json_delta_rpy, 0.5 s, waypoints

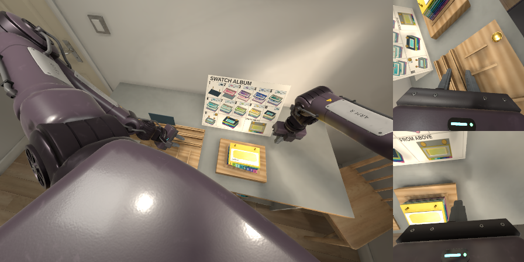R 595 -58 153, 1 0 -100, 45 -89 0, 0. L 318 323 104, 47 -32 -82, -85 7 -52, 33. Base. Head 39 58. Camera 111 46 753, 41 33 -85, 62 -78 0

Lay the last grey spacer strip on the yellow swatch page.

{"right": {"position": {"x": -0.5, "y": 0.3, "z": 0.5}}, "left": {"position": {"x": -96.1, "y": 180.7, "z": -13.4}, "rotation": {"roll": 0.2, "pitch": 21.2, "yaw": 20.3}}, "base": {"forward": -0.1, "left": 0.0, "turn_left": 0.0}}
